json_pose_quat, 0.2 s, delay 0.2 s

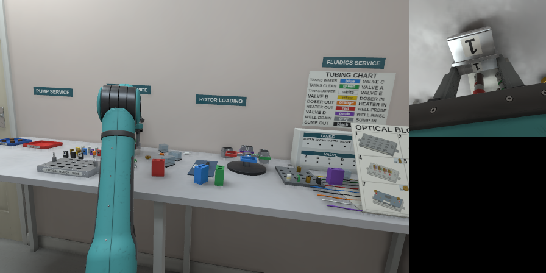R 878 115 51, 0 0 -100, -29 -96 0, 58. Base. Camera -320 -126 312, 97 -15 -17, -14 -99 5
{"arm": {"position": [0.878, 0.115, 0.051], "rotation": [0.000, 0.989, -0.146, -0.002], "gripper": 0.058}, "base": [0.000, 0.000, 0.000]}

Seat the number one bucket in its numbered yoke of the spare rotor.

{"arm": {"position": [0.871, 0.075, 0.155], "rotation": [0.001, 0.972, -0.235, 0.002], "gripper": 0.053}}
